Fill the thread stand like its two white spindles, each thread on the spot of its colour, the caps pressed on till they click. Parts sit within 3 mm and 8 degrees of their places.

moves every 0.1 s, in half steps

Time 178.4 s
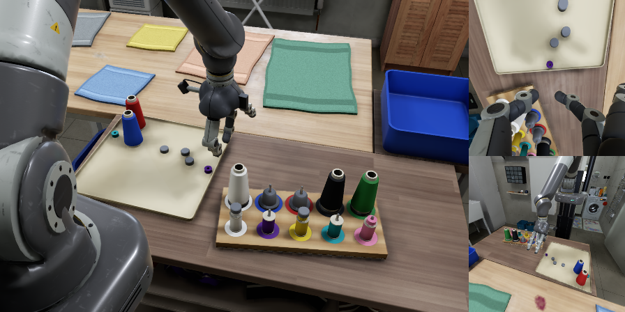C544 R492674442500600499538501592030t500472676i530625657m500525678r470624657e451527396

R450572531502488501500
R467570518502494501500
R487556507502498500500
R497538503
R500516502
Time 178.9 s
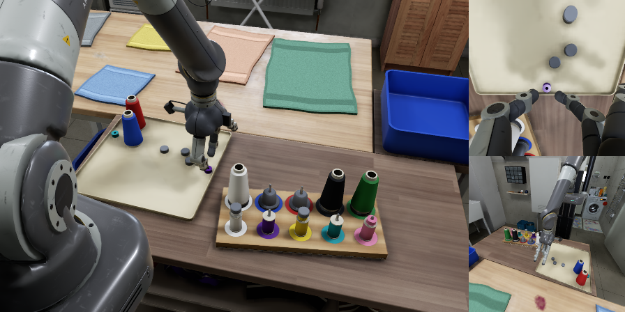C544 R483690447500600499533501595030t500472676i530625657m500525678r470624657e450539403

hold
hold
R500500498
hold
R500508500
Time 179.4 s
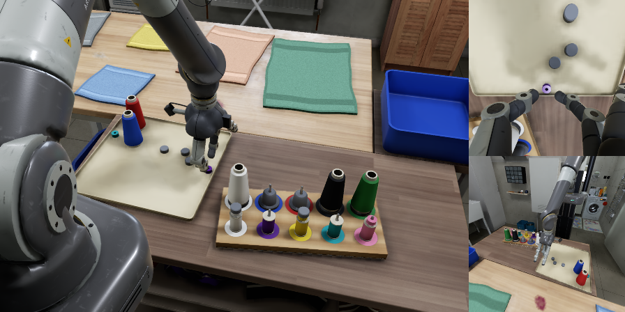C544 R484691447500600500533500595030t500472676i530625657m500525678r470624657e450540403

R500516500
R500524500
R500526500t500504500m500496500
R502522500
R502514500t500505500m500496500
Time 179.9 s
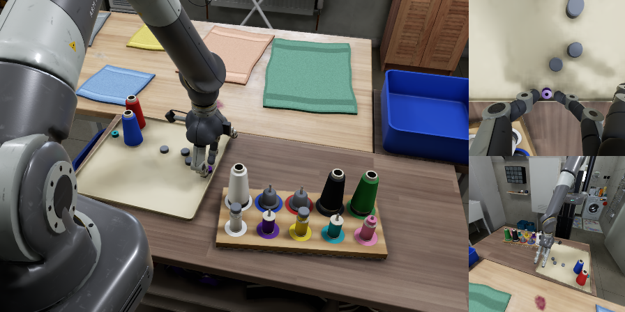C544 R484697447500600500533500595025t500475676i530625657m500523678r470624657e451544404

Rt500505500m500496500
R500502498t500504500m500496500
R500502500t500504500m500496500
Rt500501500m500498500
Rt500503499i500497502m500494498r500496503
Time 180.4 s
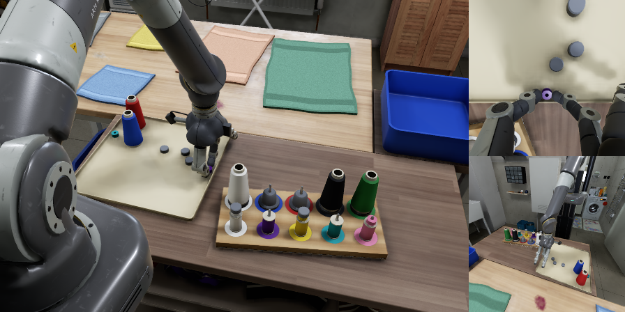C544 R484697447500600500533500595018t500479676i530625657m500520678r470624657e451545405

Ri500493506r500493506
Rt500505498i500493506m500493497r500492506
Ri500492506m500493498r500492506
Ri500492506r500492506
Rt500504499i500493505r500492505
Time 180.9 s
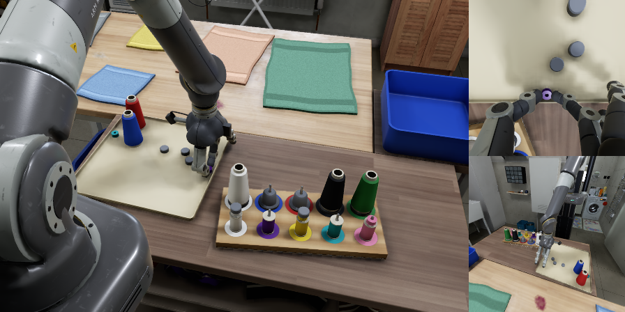C544 R484697447500600500533500595016t500479675i530613666m500519678r470612667e452545405

R500498500i500493505r500492505
R500486500r500493504
R501468498
R504442493
R509420487500498500500m500494498r500498501
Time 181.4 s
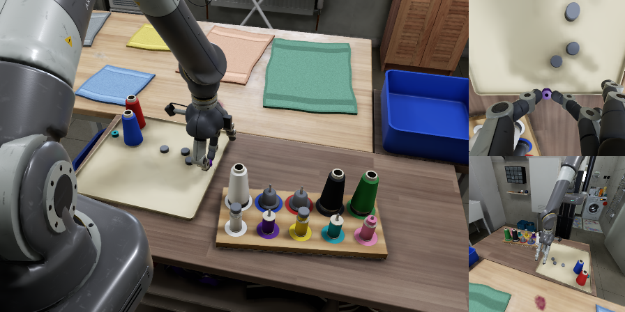C544 R484688446500600500532500595016t500479676i530607671m500518678r470604671e451539402

R517408477e492430465
R523404466498498500500e494426458
R532410455498496500500e507428453
R542418443498496500500t500503499m500497499e516432449
R551432430498494500500t500503500m500498500e523440449
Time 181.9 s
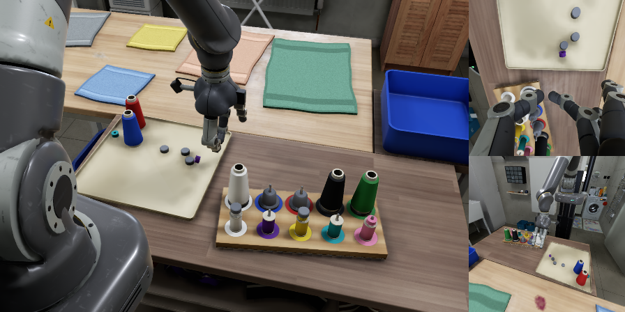C544 R493664434500600500529500596006t500483675i530607671m500513676r470603672e452518390

R553446423498494500500t500502501i500518486m500499502r500522485e529448450
R558460418498494500500t500502501e536456454
R562474415498494500500t500503501m500498501e540466460
R554490425498494500500t500504500m500496500e536480471
R527500460t500504500m500495500
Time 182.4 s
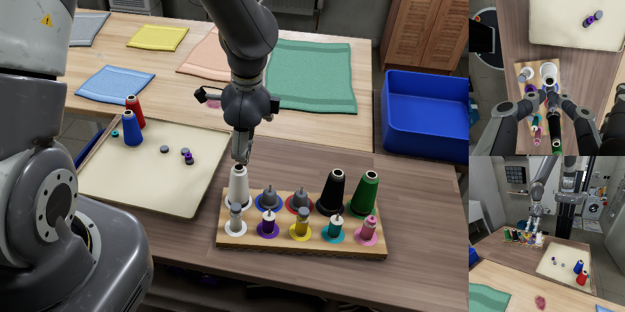C544 R508656413500600500523500597000t500487676i530624657m500510678r470624658e462507377

Rt500504500
Rt500502500i500499501m500497499r500500499
R498498500500500500500t500505498i500494505m500493497r500497503
R495488505500504500500t500503499i500493506m500495498r500496504
R484482518500510500500i500494505
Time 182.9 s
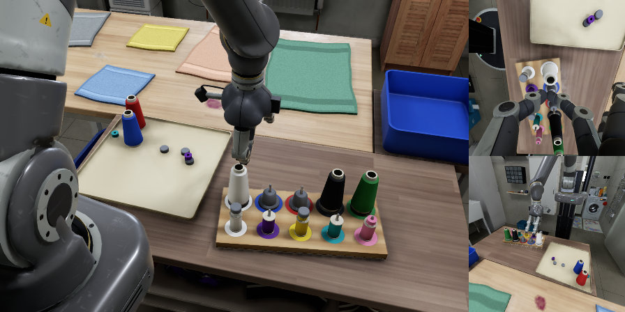C544 R507655414500600500526500597000t500489676i530619662m500508678r470619662e461507377

R463492542500518500500t500497499i500499501m500502499r500500499
R449506560500526500500t500489500i500504497m500511500r500505496
R441522570500532500500t500485500i500506494m500516500r500505496
R438532575500536500500t500487501m500514501
R435540573500536500500t500492500i500503497r500505496
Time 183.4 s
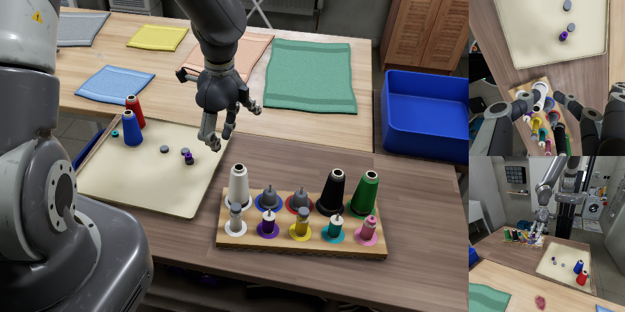C544 R492659431500600500552501586025t500475676i530620661m500523678r470622660e450513385

R437546573500534500500i500503497
R439550570500532500500i500503497r500503497
R440554568502530500500i500503497e449564543
R443560563502530500500i500503497r500503497
R448566558502528500500i500503497
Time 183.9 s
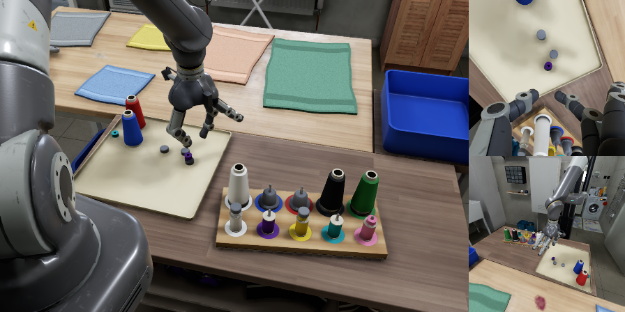C544 R475674450500600499575501566029t500473676i530618662m500525678r470622660e436530397

R458566549502522501500i500503497r500504496
R472562536502516501500i500507494
R484548520502510500500
R494532508i500507493
R499516502i500503497
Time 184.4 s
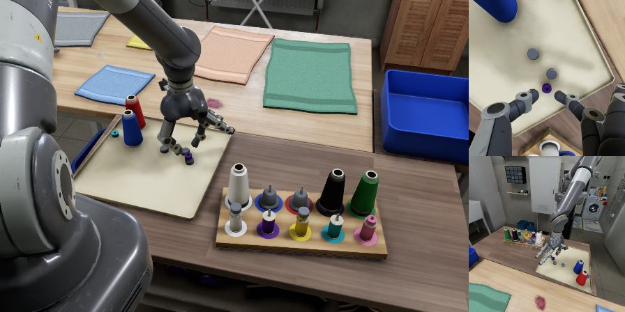C544 R469688457500600499582501557029t500473676i530623659m500525678r470622659e431544404

Ri500502498
Ri500503498
Ri500504496
R500500498i500502498
R501508498
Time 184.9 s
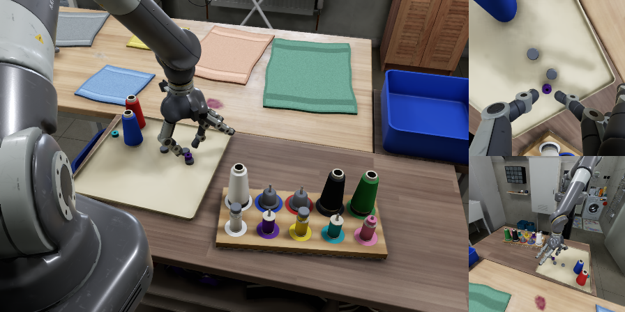C544 R469688457500600500582501558029t500473676i530625657m500525678r470622659e432545404

R502516500
R502524500
R500526500t500505500m500494500r500503497
R500522498
R500512500t500505500m500494499
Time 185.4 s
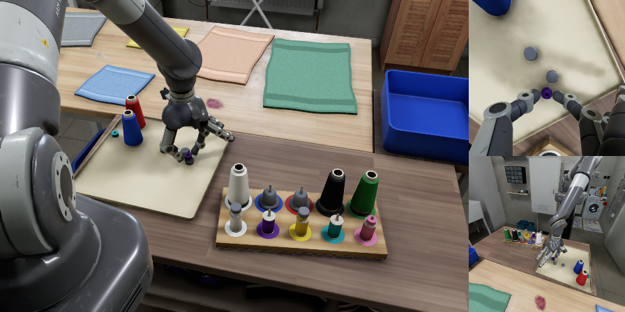C544 R470694456500600499582501558021t500476676i530625657m500520678r470621660e433549405

Rt500505500m500494499r500503497
Rt500505500m500495500
R502500500t500501499m500498499
Rt500503498i500495504m500494497r500501499
Ri500493506m500493497r500497502
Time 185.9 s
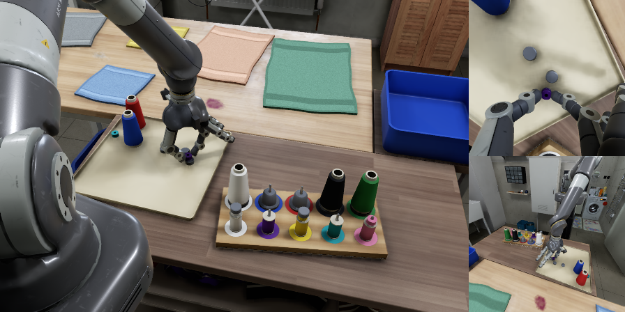C544 R470694456500600499582501558016t500478675i530622659m500518678r470619662e433549406

Rt500505499i500493506r500496504
Ri500492506r500496503
Ri500492506r500498501
Ri500492506r500497502
Ri500492505r500495503
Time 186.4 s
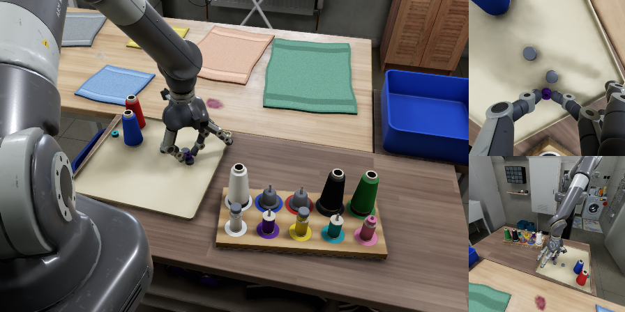C544 R470694456500600499582501558016t500479676i530611668m500518678r470613667e433549406

R500498500r500494504
R500484500
R501466498i500496502r500495503
R506442492
R512426483500498500500
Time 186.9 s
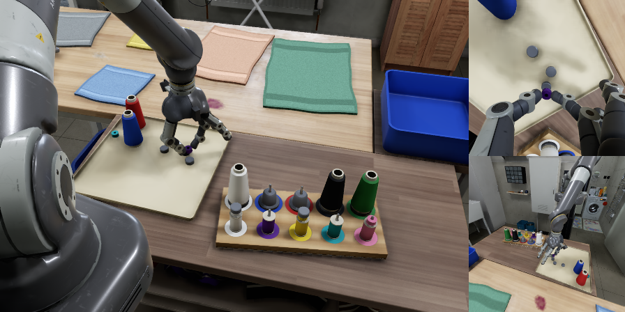C544 R471685455500600500582500558016t500479676i530603672m500518678r470605671e433543403

R525416469500496502500r500498501e503430468
R538418454500496500500e512428464
R548428441500494500500e524430463
R556440433498494500500
R561450428498494500500
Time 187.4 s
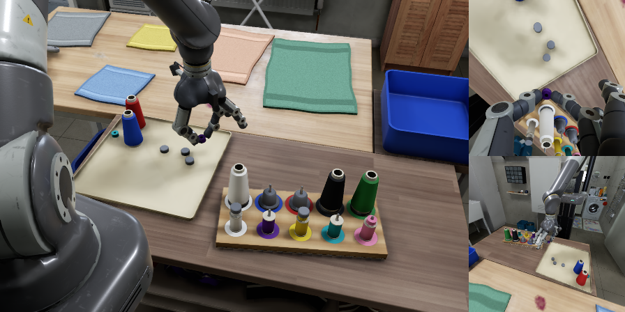C544 R483665441500600501579500562016t500479676i530603672m500518678r470604672e437524394

R562460423498492500500
R565468420498492500500
R567476420498492500500
R567484420498492500500
R567492420498492500500
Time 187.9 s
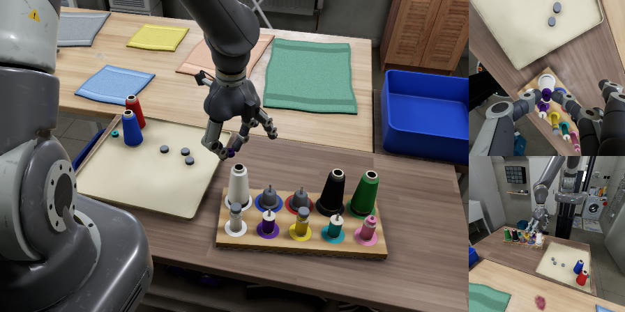C544 R501658419499600501573500568016t500479676i530603672m500518678r470604672e451512384

R567500418498494500500
R569510418500494498500
R566522422500492498500e559504488
R559534428498492500500
R545546446
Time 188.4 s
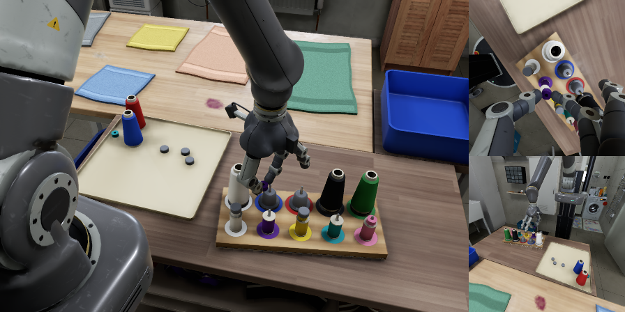C544 R518664398499600500569501573016t500479676i530603672m500518678r470604672e468511379

R528550464500498500500
R514542482
R504528493
R500514500
R500504500
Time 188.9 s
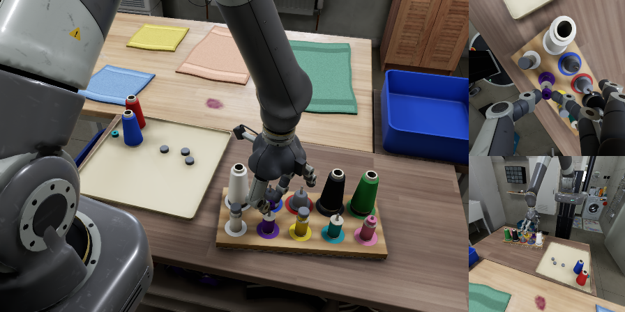C544 R521672395499600500568501573016t500479676i530603672m500518678r470604672e477516380

hold
hold
R500504500498498500500
R500508500497498503500
R500510500
R500508500
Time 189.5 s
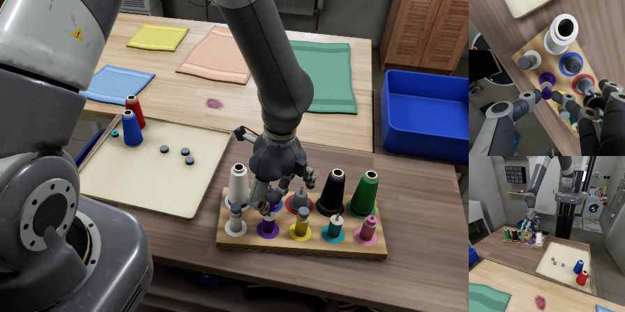C544 R521674395498600498568503574016t500479676i530603672m500518678r470604672e478518382

R500508498
R498508500
R498512500
R500514500
R502516500
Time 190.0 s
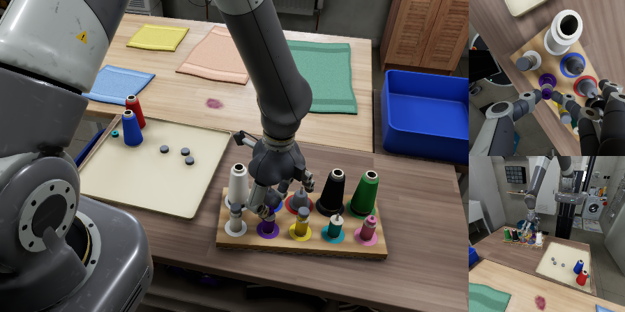C544 R521677395498600498568503574016t500479676i530603672m500518678r470604672e479520383

R502514500
R500512500
R500508500
hold
R500500500
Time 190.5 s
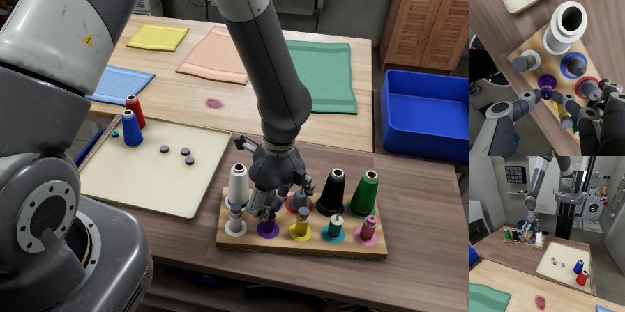C544 R521680394498600498568503574016t500479676i530603672m500518678r470604672e481521383

hold
hold
Rt500502499m500497499
Rt500501500m500499500
Rt500498500m500501500
Rt500497500m500502500
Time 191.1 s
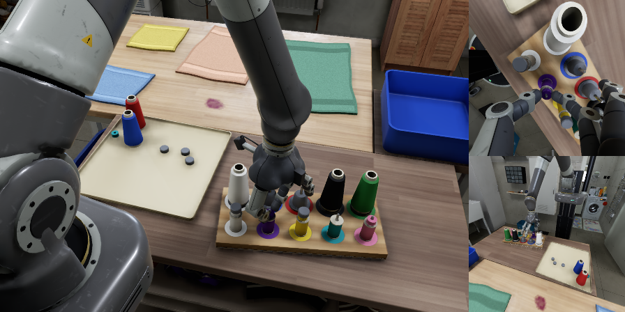C544 R521680394498600499568503574018t500478676i530603672m500519678r470604672e481521383

hold
hold
R500492500t500496500i500508495m500505500r500508495
R498476500i500514491m500505500r500514491
R493456506i500514490r500516489
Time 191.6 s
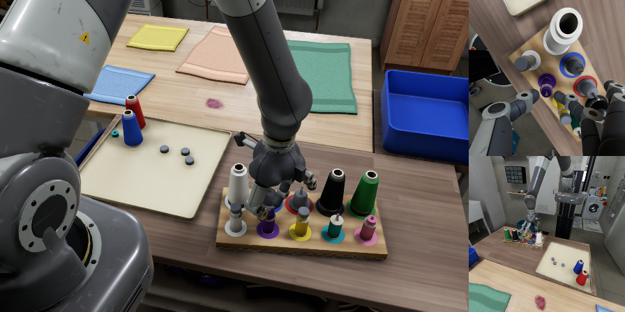C544 R521676395498600499568502574028t500473676i530613666m500524678r470614666e480520383

R487438515i500512492m500502500r500512491
R475434531500498500500t500498500i500508494m500503500r500507494
R457440552500494500500t500498500i500506495r500504496
R444454565500492500500e424482508
R438470575500492498500r500504496e428494515
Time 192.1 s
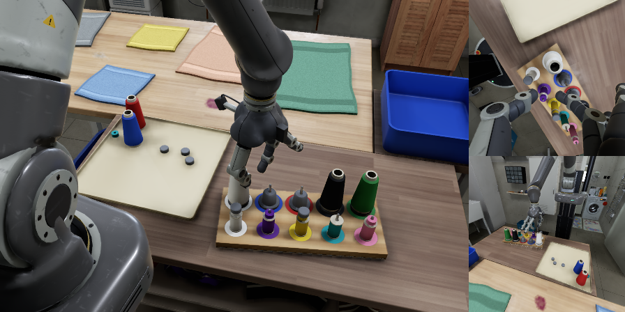C544 R510661407498600499564501576033t500471676i530624657m500527678r470620661e464510380

R436488577500492498500r500503497e441506518
R436500577500492500500
R435510580500492500500
R435518580500492500500r500503497
R436524577500492500500r500503497
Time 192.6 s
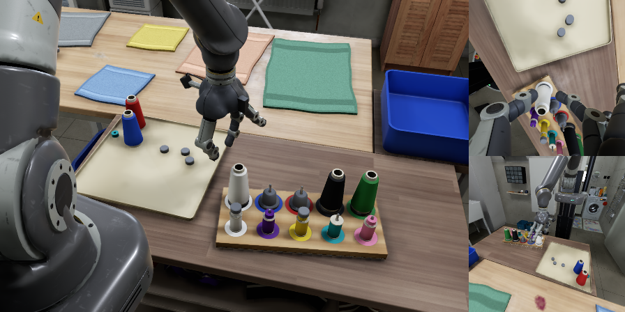C544 R492662429499600498559502581033t500471676i530624657m500527678r470619662e449515387

R438530575502494500500r500503497
R439538572502494500500r500503497
R441544570502492500500r500503497
R444552567502492500500
R449562562502494500500r500505496
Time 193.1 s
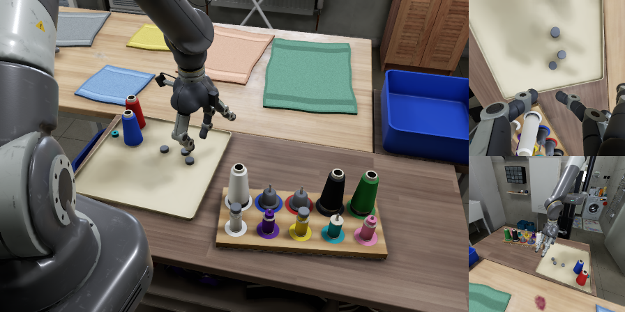C544 R476675448500600499553501585033t500471676i530624657m500527678r470616665e440528396

R458568549502496500500r500506495e479564534
R471568534502496501500r500506495e489560529
R484558520r500505496
R496542507r500505496
R500524502r500504496
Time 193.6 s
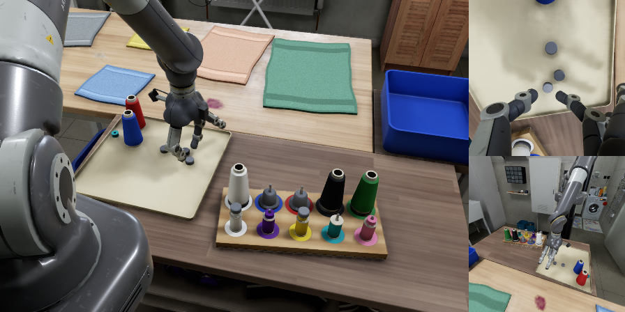C544 R470690455499600499551501586033t500471676i530624657m500527678r470623659e437543404

R502508500502500500500
Rr500503497
Rr500503497
hold
R500504500
R500514502r500503497
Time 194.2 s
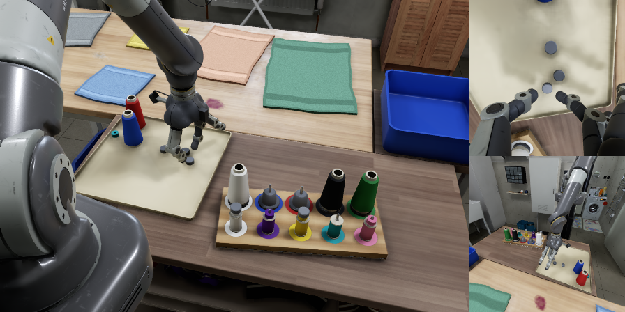C544 R470691455500600500551501586033t500471676i530624657m500527678r470620661e438544404

R502522501
R502528500r500503497
R500524500t500506500m500495500r500505495
R500518500r500506495
R500510500t500506500m500495500
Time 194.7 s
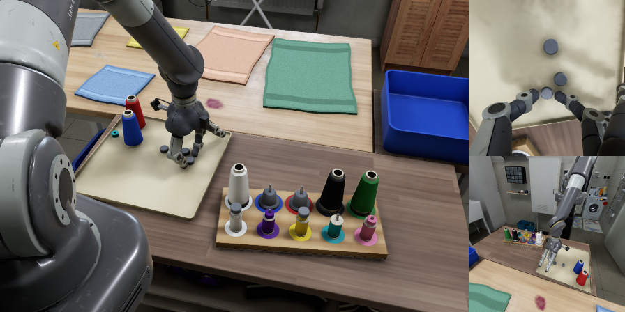C544 R471697455500600499551501586027t500474676i530624657m500524678r470620662e439549406

R500504500t500506500m500495500
Rt500506500m500495500
Rt500501499m500499499
Rt500503498i500497503m500494498r500499501
Rt500504498i500493506m500493497r500495505
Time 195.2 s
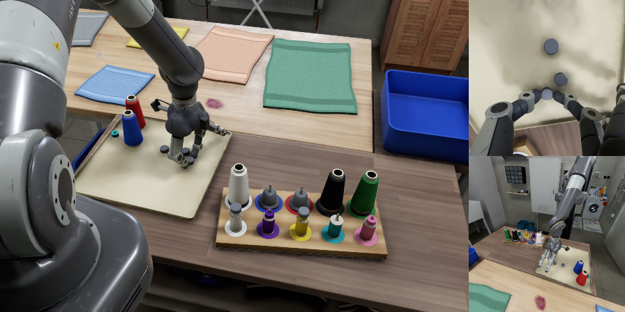C544 R471697455499600499551501586021t500477676i530624657m500521678r470624658e439549406

Ri500493506m500493498r500492507
Ri500492506r500492506
Ri500492506r500493505
Ri500492506r500495504
Ri500492505r500493504
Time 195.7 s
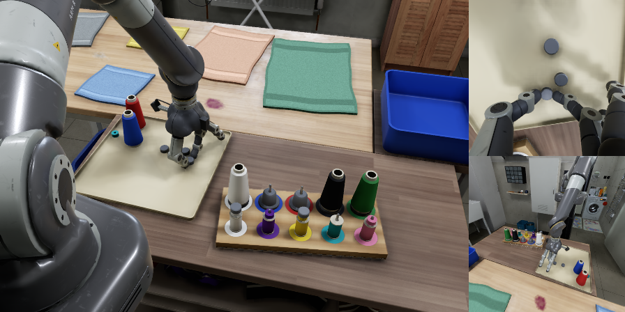C544 R471697455499600499551501586020t500477676i530612667m500521678r470613666e439549406

R500494500r500495503
R501478498i500496502
R506454492i500496502r500495502
R513434485500498500500
R522420472500496500500
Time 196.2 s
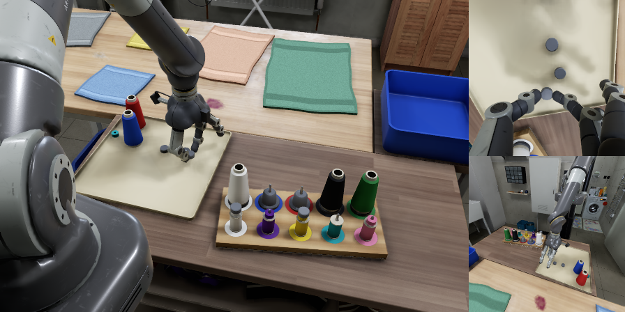C544 R472688454500600500551500586020t500477676i530604672m500520678r470604671e439541403

R535416459500494500500
R545418446500494500500
R553426438498492500500
R558434433498490500500
R559442430498490500500e527444457
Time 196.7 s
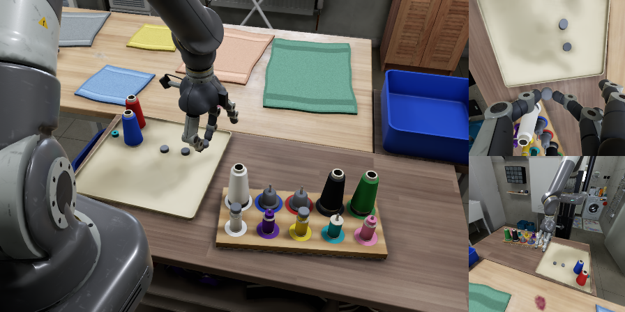C544 R484667439500600501544499590020t500477676i530603672m500520678r470603672e446520391

R560450426498492499500e527452458
R563458421498490499500e537456458
R567466420498490500500e544462459
R569474420498490500500
R569486418498490500500
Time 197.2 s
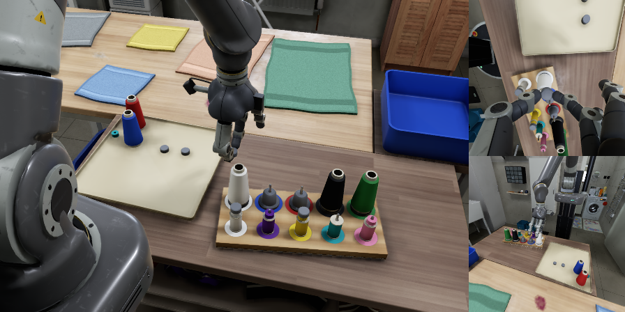C544 R502656417500600500536500593020t500477676i530603672m500520678r470603672e457508379

R567498418498490500500
R565516420498490500500
R562536425498490499500
R549552441500492498500
R530560462500494500500
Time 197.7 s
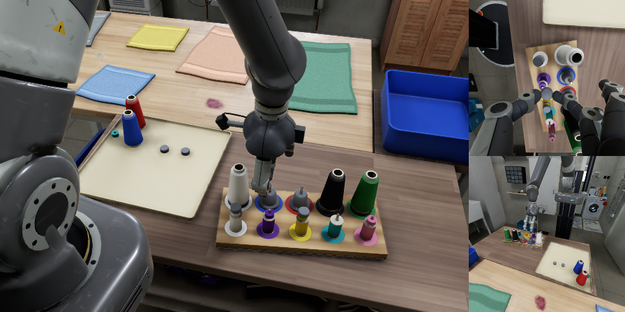C544 R519663397500600500527500596020t500477676i530603672m500520678r470603671e474508374

R516554480
R506540492
R501522498
R500508500
hold
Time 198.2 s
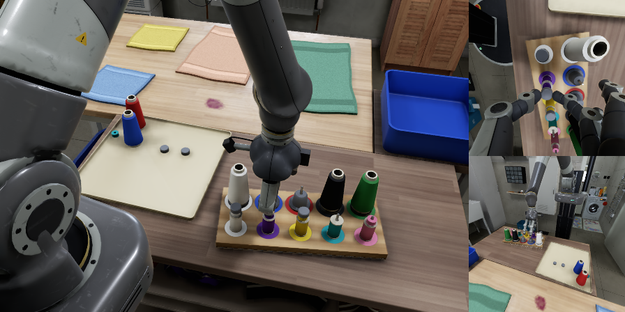C544 R521672394500600499525501597020t500477676i530603672m500520678r470603671e482514376

hold
R500506500
R500512500
R500512500
R500508502
